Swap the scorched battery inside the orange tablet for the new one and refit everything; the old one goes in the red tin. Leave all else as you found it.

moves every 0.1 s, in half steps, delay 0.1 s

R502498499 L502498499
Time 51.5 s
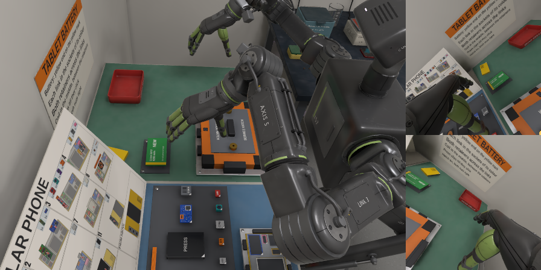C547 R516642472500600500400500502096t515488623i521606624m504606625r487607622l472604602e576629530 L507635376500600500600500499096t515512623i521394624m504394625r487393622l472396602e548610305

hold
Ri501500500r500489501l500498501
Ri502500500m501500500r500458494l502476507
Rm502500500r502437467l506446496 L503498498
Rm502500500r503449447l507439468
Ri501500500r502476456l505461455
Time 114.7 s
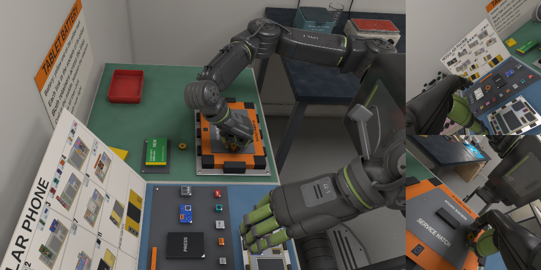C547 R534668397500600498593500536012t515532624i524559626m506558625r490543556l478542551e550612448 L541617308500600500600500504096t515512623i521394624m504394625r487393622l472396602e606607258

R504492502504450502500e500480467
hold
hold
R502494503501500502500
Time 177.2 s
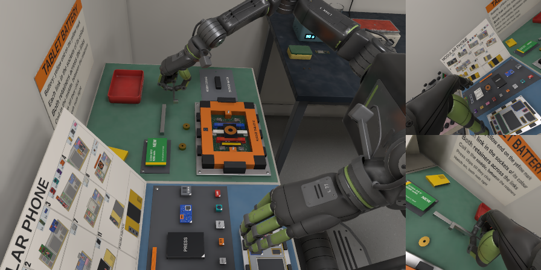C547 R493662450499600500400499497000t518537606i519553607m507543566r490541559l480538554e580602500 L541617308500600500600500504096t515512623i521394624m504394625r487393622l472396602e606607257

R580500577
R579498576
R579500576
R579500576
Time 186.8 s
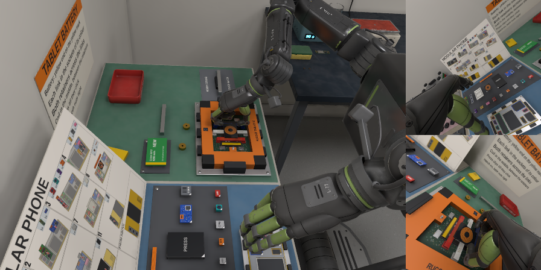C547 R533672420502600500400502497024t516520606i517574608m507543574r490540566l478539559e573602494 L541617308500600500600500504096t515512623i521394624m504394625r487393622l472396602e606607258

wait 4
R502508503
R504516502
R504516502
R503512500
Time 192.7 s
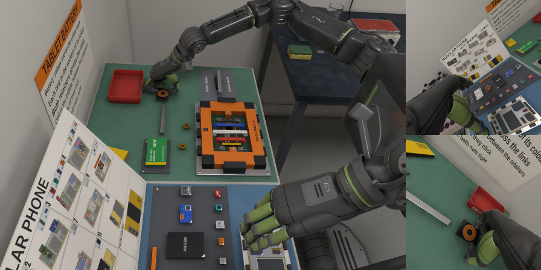C547 R479680464504600502400504498021t518522607i518571608m507545563r490543556l478542550e570612493 L541617308500600500600500504096t515512623i521394624m504394625r487393622l472396602e606607257

R503504500
R502500499
hold
hold
R503498500
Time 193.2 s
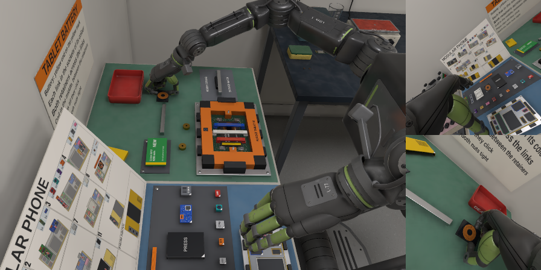C547 R479682464504600502400504498021t518522607i518571608m507545563r490543556l478542550e569613493 L541617308500600500600500504096t515512623i521394624m504394625r487393622l472396602e606607257

hold
Rt501509497i501491497
Rt501500500i500499500
Rt500498500i500502500
Rt498496500i500504500
Rt498496500
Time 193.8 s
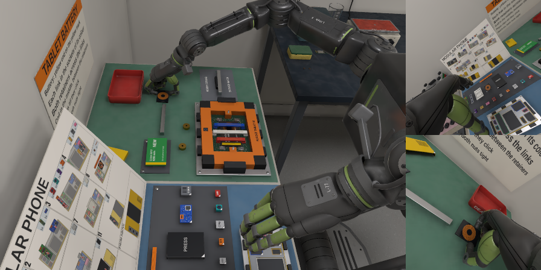C547 R479681464504600502400504498025t518520607i518573608m507545563r490543556l478542550e570613493 L541617308500600500600500504096t515512623i521394624m504394625r487393622l472396602e606607257

hold
Rt501500500i500501500
hold
R501500502t500501500
Ri500501500
R502502499
Ri499502500
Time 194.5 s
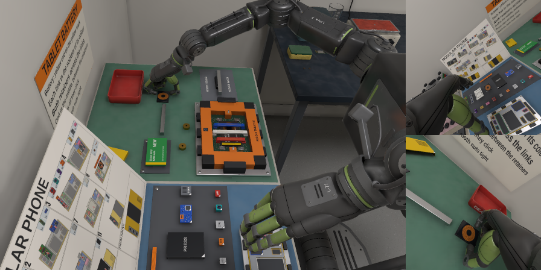C547 R479682464504600502400504498027t517518607i518575607m507545563r490543556l478542550e569613493 L541617308500600500600500504096t515512623i521394624m504394625r487393622l472396602e606607257

R503498500
R503494500i499502501
R501488502
R500480500m500500501r500499501l500500501
R503482500m500499505r500498504l500498504
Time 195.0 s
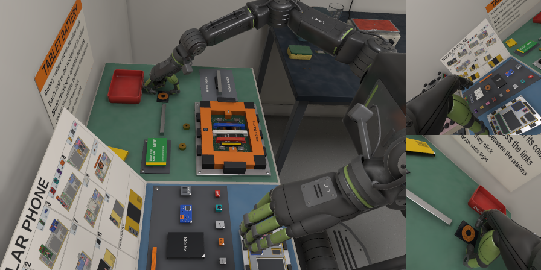C547 R479680464504600502400504498028t517518607i517577608m507545563r490543556l478542551e570612493 L541617308500600500600500504096t515512623i521394624m504394625r487393622l472396602e606607257

R503490500i500499499m500499506l501497504
Rt499500499m500500506r500499506l501499504
Rm500500506l501500502
Rm500499505r500500504l500500502
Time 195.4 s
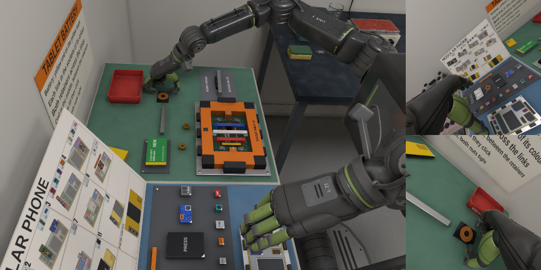C547 R479679464504600502400504498027t516518607i517576607m507544570r490541562l478540555e570612493 L541617308500600500600500504096t515512623i521394624m504394625r487393622l472396602e606607257

Rl500500502
R503494500t501505500i500495501m500500502r500499503l501499504
R503478500t501512500i501489501
R503456500i501489501
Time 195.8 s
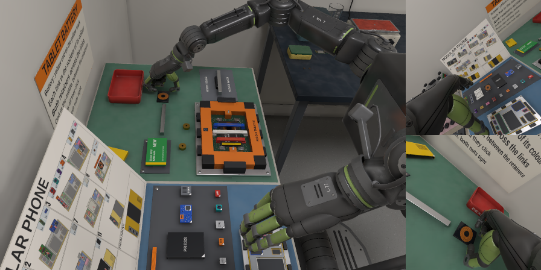C547 R479677464504600502400504498020t517523607i517571608m507544574r490540565l479539559e570611493 L541617308500600500600500504096t515512623i521394624m504394625r487393622l472396602e606607257

R505434496i501495500
R513422490498494501500i500495500
R537440469497468502500t500499500i500499499e524482522
R560468451494440505500t500501498i501490496m500500499r500500499l500501499e538498536
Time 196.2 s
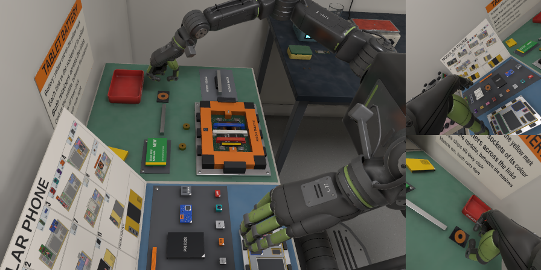C547 R482663461503600501401503487009t517530607i518563608m507544574r490540566l479539560e574607496 L541617308500600500600500504096t515512623i521394624m504394625r487393622l472396602e606607257

R572488439491426507500t500499500i500498500m499500500r500501500l500501500
R577496436491424507500t501506498i501494498m500500499l500500499
R578498434491424507500t502517493i502488494m500500497r500500498l500500498
R577498433491424507500t500502501i499502501m500500501r500499500l500499500
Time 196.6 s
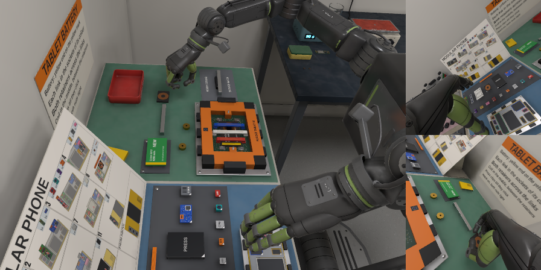C547 R498662447498600496423496436000t518536604i519555605m506544573r490541565l479539559e582611504 L541617308500600500600500504096t515512623i521394624m504394625r487393622l472396602e606607258

R577500433491424505500i499506503l500500501
R577500433491424505500m500500502r500500502e497518500
R577500433489424506500t500496501
R574504435489426506500
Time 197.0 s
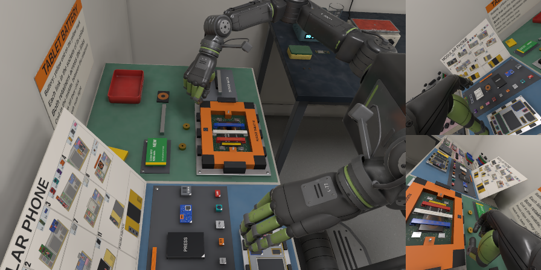C547 R515662432498599488470488405004t517533607i518561608m506544574r490540566l478539559e581616504 L541617308500600500600500504096t515512623i521394624m504394625r487393622l472396602e606607258

R559524449492440503500
R542542463495458504500
R522546480498478501500
R509538495e494512495
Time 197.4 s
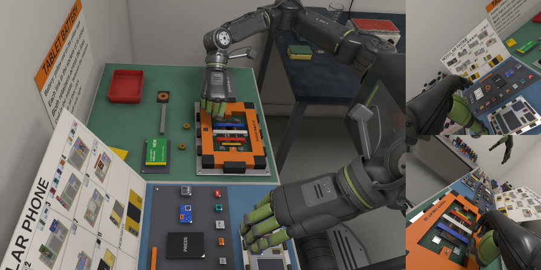C547 R524669423500599485503485401005t518532606i518561608m507544574r490540566l478539560e578622502 L541617308500600500600500504096t515512623i521394624m504394625r487393622l472396602e606607258

R503522500499500498500e500502500
hold
hold
hold
hold
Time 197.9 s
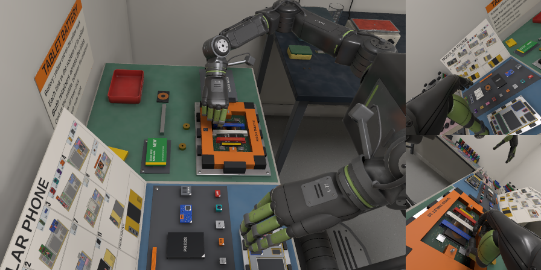C547 R524672423501599484503484401005t518532606i518561608m507544574r490540566l478539560e578622502 L541617308500600500600500504096t515512623i521394624m504394625r487393622l472396602e606607258

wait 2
R501508502
R501518502
R501520502
R501516502
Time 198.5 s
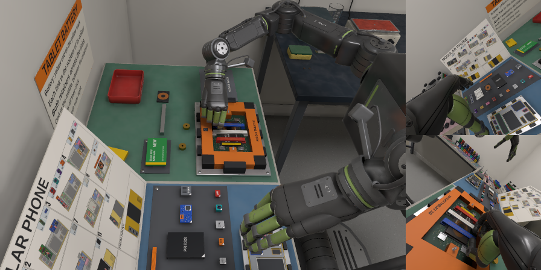C547 R524675423501599484503484401005t518532606i518561608m507544574r490540566l478539560e578623501 L541617308500600500600500504096t515512623i521394624m504394625r487393622l472396602e606607258

R501508502
R501504502
hold
hold
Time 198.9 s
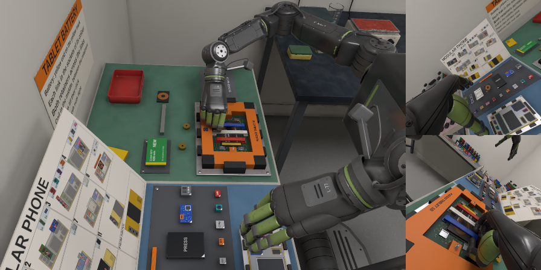C547 R524677423501599484503484401005t518532606i518561608m507544574r490540566l478539560e578624501 L541617308500600500600500504096t515512623i521394624m504394625r487393622l472396602e606607258

hold
Ri500501500
R503500500t500505500i500495500
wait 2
Rt500499499i500498499
Rt501504497i501494497m500500498r500500498l501500498
R503502500t501509494i502490494m500500497r500500497
Rt501511494i502489493m500500497l501500497
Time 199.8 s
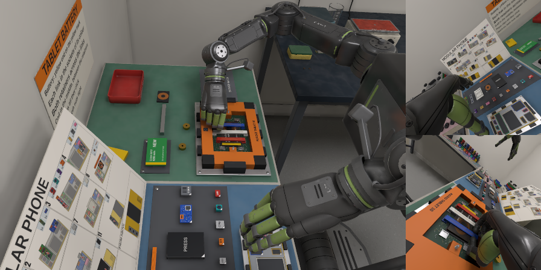C547 R524677423501599484503484401000t518535605i518558608m507544573r490540565l479539559e578624501 L541617308500600500600500504096t515512623i521394624m504394625r487393622l472396602e606607258

Rt501511495i502488494m500500497r500500497
Rm500500497r500500497l501500497
Rt501509497m500500497r500500497
Ri502488493m500500497r500500497l500500498
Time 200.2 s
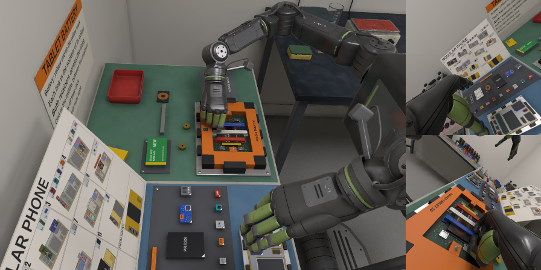C547 R524677423501599484503484401000t517537604i518558608m507544569r490540562l479539555e578624501 L541617308500600500600500504096t515512623i521394624m504394625r487393622l472396602e606607258

Rm500500497r500500497l500500498
hold
Rm500500497r500501498l500501498
hold
hold
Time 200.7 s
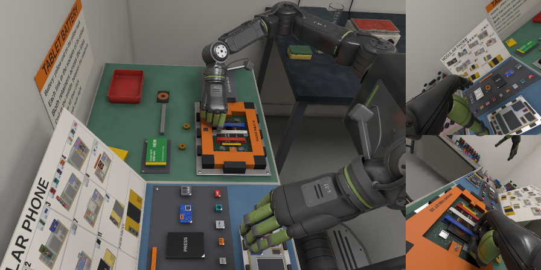C547 R524677423501599484503484401000t517537604i518558608m507544564r490540558l479540552e578624501 L541617308500600500600500504096t515512623i521394624m504394625r487393622l472396602e606607258

R501498502i503488492m500501498r500501499l500501499
R501494502
R501492502
R501490502r499501499l500501499
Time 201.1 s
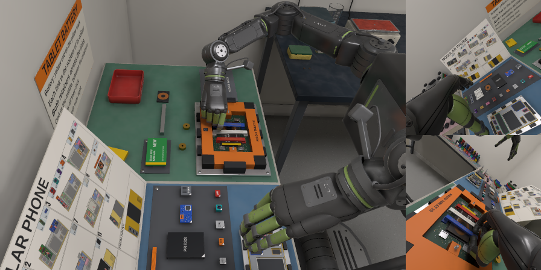C547 R524676423501599484503484401000t518538604i518558608m507545562r490541557l478541551e578624501 L541617308500600500600500504096t515512623i521394624m504394625r487393622l472396602e606607258

R503488500
R503486500
R501486502t501507498i503487491r500501499
R500486500
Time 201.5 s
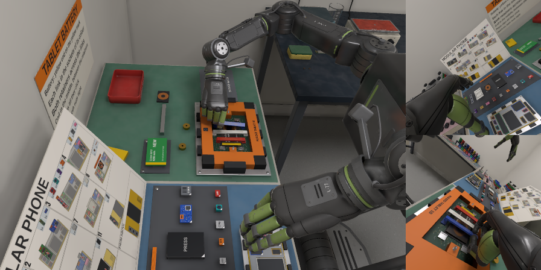C547 R524674423501599484503484401000t518538604i518558608m507545562r490542556l478542551e578623502 L541617308500600500600500504096t515512623i521394624m504394625r487393622l472396602e606607258

R500484500
R503482500
R503488500
hold
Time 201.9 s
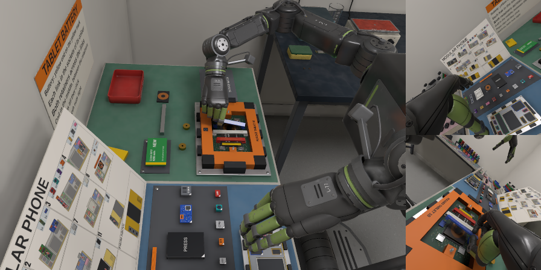C547 R524671423501599484503484401000t518538604i518558609m507545562r490543556l478542550e578622502 L541617308500600500600500504096t515512623i521394624m504394625r487393622l472396602e606607258

hold
R501478502t500506498i503488490
R499456506500502500500t500504499i503489491
R492448529498518501500t499503500i502490492
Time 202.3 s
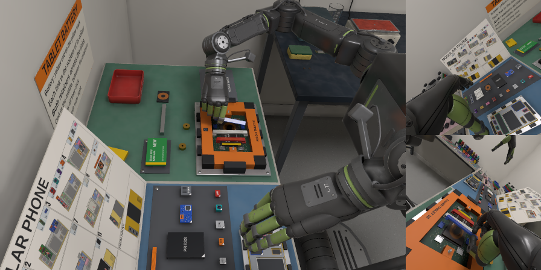C547 R524667424500599484502484401000t519537605i519558609m507545562r490543556l478542550e578621502 L541617308500600500600500504096t515512623i521394624m504394625r487393622l472396602e606607258

R484456555497538500500t499502500i501491493e547480534
R477472581497554500500i500492494e564484544
R472490595497564500500i502493495e567494541
R470498599494566499500t500503500e565498535
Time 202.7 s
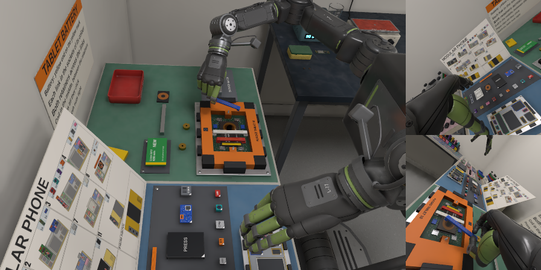C547 R519661440494598483466482408000t518536606i519557607m507545562r490543556l478542550e591618510 L541617308500600500600500504096t515512623i521394624m504394625r487393622l472396602e606607258

R468498599496568501500i501494496
R469498597497566500500
R469498597497568500500
R468498599497568500500t500504498i501495497
